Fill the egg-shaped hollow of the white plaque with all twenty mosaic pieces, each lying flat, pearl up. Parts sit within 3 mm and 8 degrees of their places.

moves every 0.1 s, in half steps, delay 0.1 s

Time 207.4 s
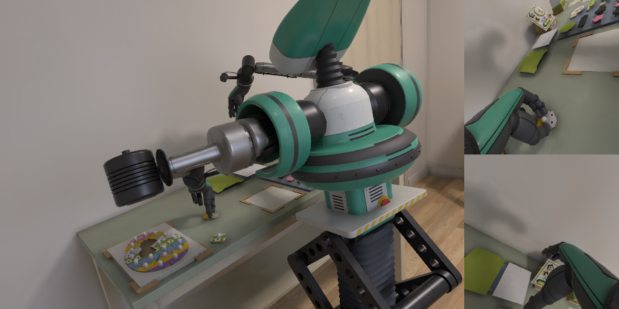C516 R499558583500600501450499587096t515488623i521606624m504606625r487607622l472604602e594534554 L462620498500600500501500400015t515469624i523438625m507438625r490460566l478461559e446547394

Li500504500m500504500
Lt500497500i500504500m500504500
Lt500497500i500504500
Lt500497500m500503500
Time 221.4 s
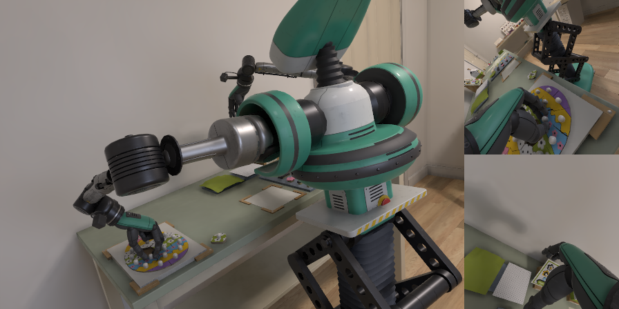C516 R499558583500600501450499587096t515488623i521606624m504606625r487607622l472604602e594533554 L423618444500600501406500465008t515465624i524442625m506442625r490460566l479460560e452538384

Lt500498500i500501500m500501500
Lt501497499i500502499m500501499r500500499l500500499
L500502498r500500497l500500497
Lt501496499i499504499m500503499
L500498498t500496499r500500497
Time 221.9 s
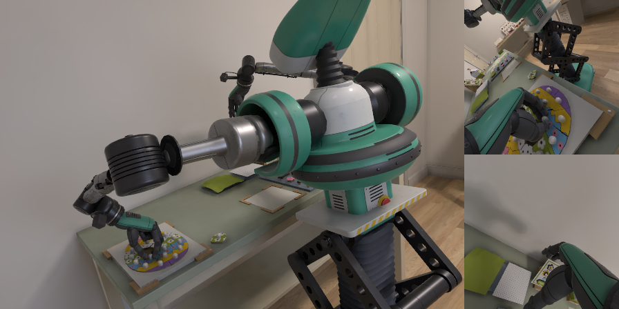C516 R499558583500600501450499587096t515488623i521606624m504606625r487607622l472604602e594533554 L423618444500600501406500465006t515464624i524443625m506443625r490460564l479460558e452538384

L500494500r500499498l500500498
L500494500
hold
hold
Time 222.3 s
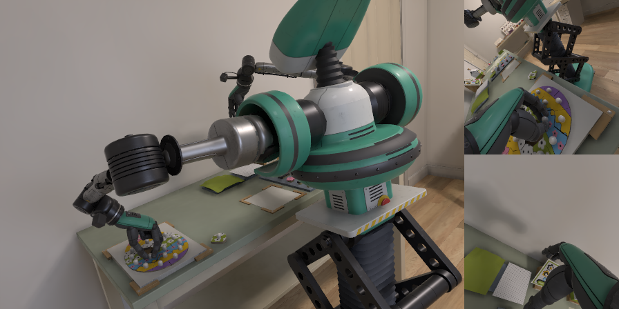C516 R499558583500600501450499587096t515488623i521606624m504606625r487607622l472604602e594533554 L423617444500600500406500465005t515464624i523444625m506444625r490459562l478460556e453538384

hold
hold
hold
hold
L502500500496498499500
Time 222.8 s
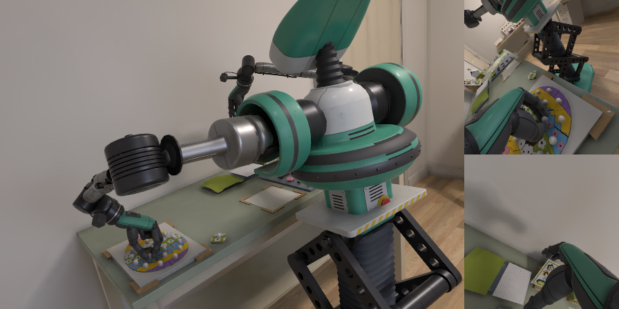C516 R499558583500600501450499587096t515488623i521606624m504606625r487607622l472604602e594533554 L423617444500600500406500465005t515464624i523444625m506444625r490459562l478460556e453538384

L502500500494496499500
L502502500496496501500
L500502500t500497499i500501499m500501499r500500499
Lt500499500i500501500m500501500
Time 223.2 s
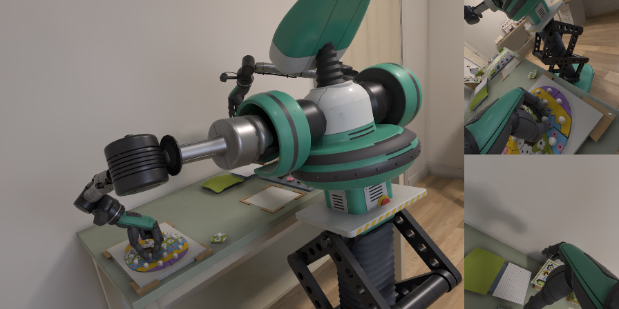C516 R499558583500600501450499587096t515488623i521606624m504606625r487607622l472604602e594533554 L424618444499600498407499463005t515464624i523444625m507444625r490459562l478460556e452538384

Lt500501500i500499500m500499500r500500501
Li500499500m500499500r500500501
Lt500502500i500498500m500498500
Lt500503500i500497500m500497500
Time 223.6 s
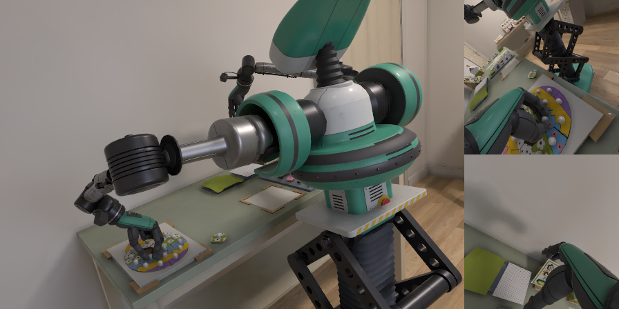C516 R499558583500600501450499587096t515488623i521606624m504606625r487607622l472604602e594533554 L424618444499600498407499463008t515466624i524442625m507442625r490459562l478460555e452538384

Lt500504500i500496500m500496500
Lt500502500i500496500m500496500r500500501l500500501
Lr500500502l500500502
hold
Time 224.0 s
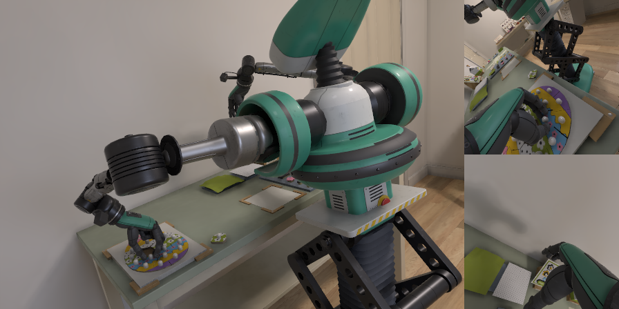C516 R499558583500600501450499587096t515488623i521606624m504606625r487607622l472604602e594533554 L424618444499600498407499463016t515469624i524438625m507438625r490459563l478460557e452538384

L500496500r500500502l501500502
L502480500500502500500r500500502
L507464504500506498500l501500502
L540452515500522498500r500501501
L577454529500538498500e506498493
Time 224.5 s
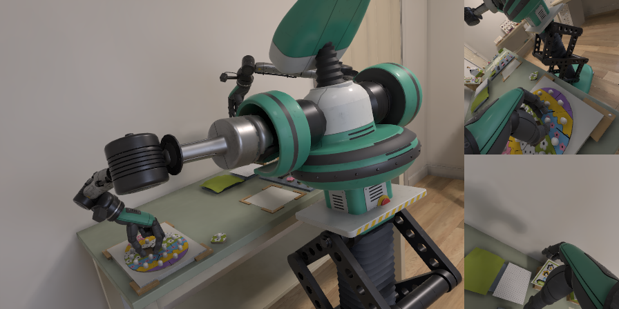C516 R499558583500600501450499587096t515488623i521606624m504606625r487607622l472604602e594533554 L425613444500600498406499465016t515469624i524437626m507437625r490459565l479461559e453537383

L604468539500548498500e503504495
L616484542502550498500
L620496543502550498500
L617498544503548497500
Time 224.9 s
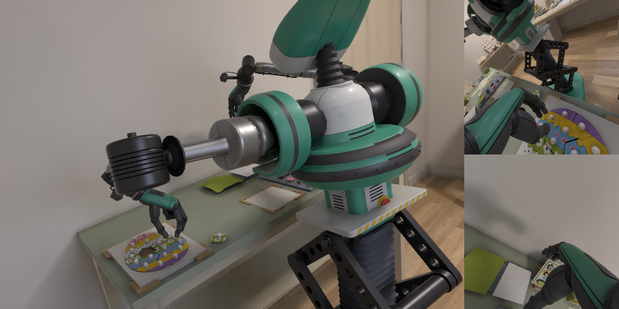C516 R499558583500600501450499587096t515488623i521606624m504606625r487607622l472604602e594533554 L446607452499600499400499498016t515469624i524437626m507437625r490460566l479461559e453538384

L608500540503544497500
L595502535500540498500
L567508523500530498500
L538512515500518498500
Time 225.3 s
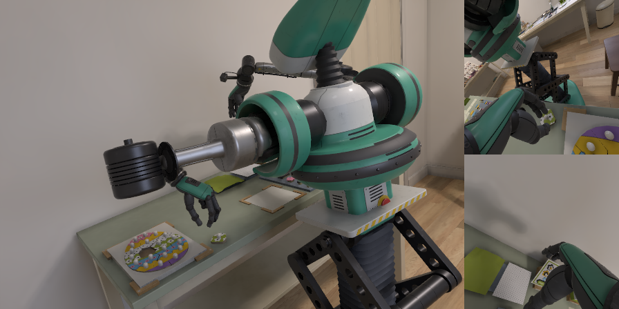C516 R499558583500600501450499587096t515488623i521606624m504606625r487607622l472604602e594533554 L467608459500600499404500529016t515469624i524437626m507437625r490460566l479461559e448543391

L515510505500508498500
L506504501
hold
hold
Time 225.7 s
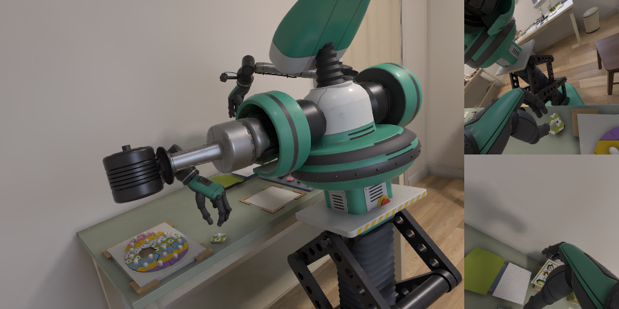C516 R499558583500600501450499586096t515488623i521606624m504606625r487607622l472604602e594533554 L471609461501600500406501534016t515469624i524437626m507437625r490460566l479461559e447544392

hold
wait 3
L498520500
L498540500502500502500
L500548500
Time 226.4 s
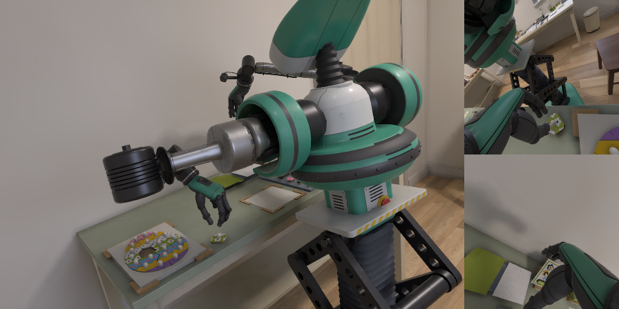C516 R499558583500600501450499587096t515488623i521606624m504606625r487607622l472604602e594533554 L470612461500600500406500534016t515469624i524437626m507437625r490460566l479461559e447545393

L500544500
L500530500
L500516500
L500506500
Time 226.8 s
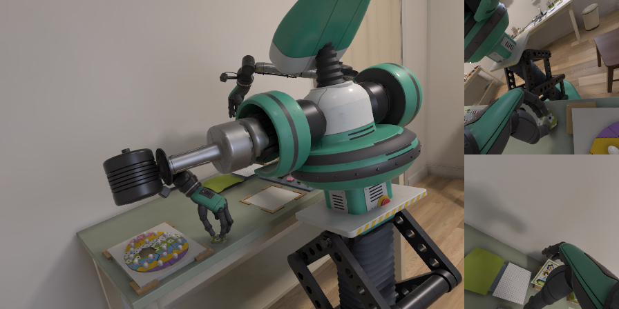C516 R499558583500600501450499587096t515488623i521606624m504606625r487607622l472604602e594533554 L470620461500600500406500534016t515469624i524437626m507437625r490460566l479461559e446547394

Lt500497500i500503500m500503500
Lt500495500i500505500m500505500
Li500505500
Lt500495500i500505500m500505500
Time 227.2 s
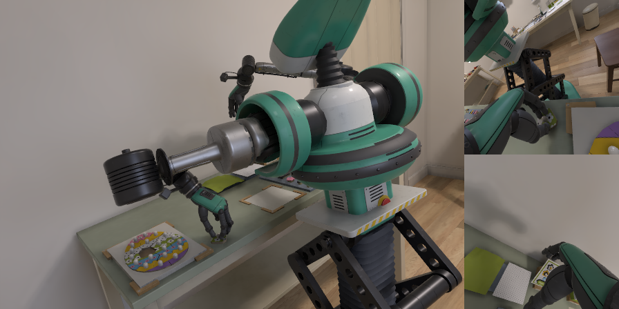C516 R499558583500600501450499587096t515488623i521606624m504606625r487607622l472604602e594533554 L470620461500600500406499534011t515466625i524440626m507441625r490460566l479461559e446547394

Lt501497499i500502499m500501499
Lt501497499m500501499r500499498l500500498
Lt501495499i499503499m500503499r500500497
L500498500l500500497
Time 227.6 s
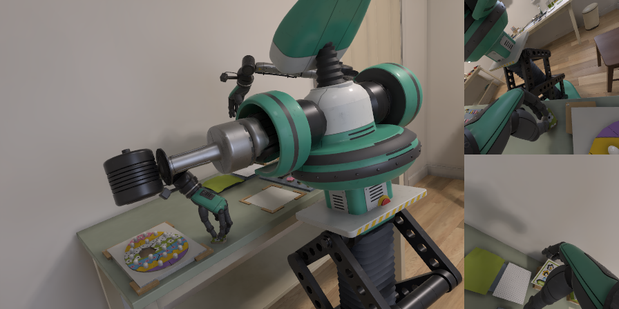C516 R499558583500600501450499587096t515488623i521606624m504606625r487607622l472604602e594533554 L470620461499600500406499534006t515464624i524442625m507442625r490459564l479460558e446547394

L500490500r500500497
L496472499500494500500
L486456497500486500500
L447446490500470500500
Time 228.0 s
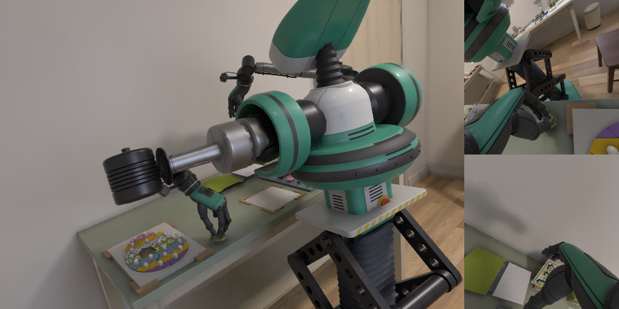C516 R499558583500600501450499587096t515488623i521606624m504606625r487607622l472604602e594533554 L469615461499600500405499530005t515464625i523443625m507443626r490460561l479460556e447545392

L407448484498456500500
L378464479498448498500
L367484479500446498500
L364496478500446500500
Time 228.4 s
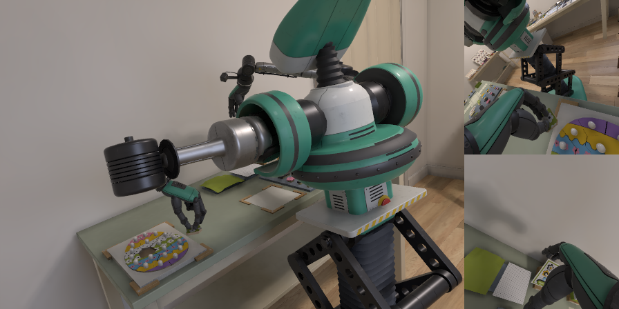C516 R499558583500600501450499587096t515488623i521606624m504606625r487607622l472604602e594533554 L447608457501600500400501496005t515464625i523443625m507443626r490460561l479461556e451539386

L365500478498446502500
L378510479498450502500
L395522483500456502500t499496499r500499499l500499499
L435532488500472502500
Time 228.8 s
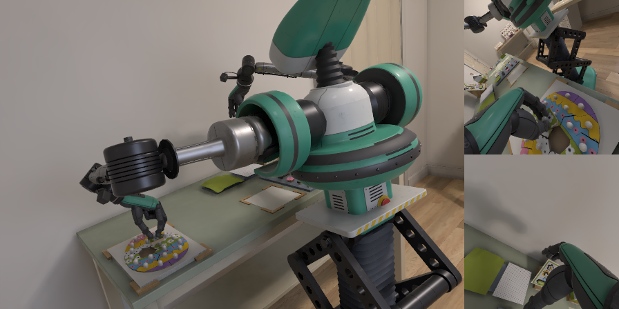C516 R499558583500600501450499587096t515488623i521606624m504606625r487607622l472604602e594533554 L421609453501600500408501462005t515464625i523443625m507443625r490459561l478460556e450541388

L475534494500486502500
L498524502
Lt500495498i500501500
L502502500
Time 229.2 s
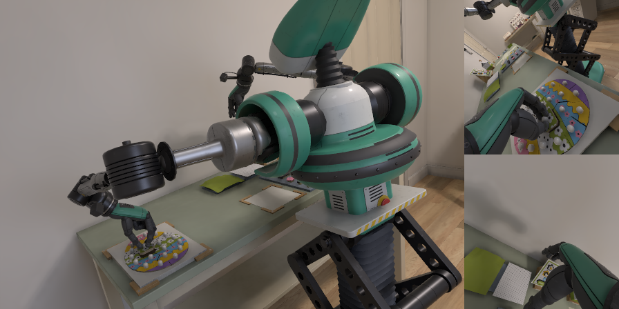C516 R499558583500600501450499587096t515488623i521606624m504606625r487607622l472604602e594533554 L418614453501600500410501456005t514464625i523444625m507443626r490459561l478460555e449542389

hold
hold
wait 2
L502502500
L502504498502500498500
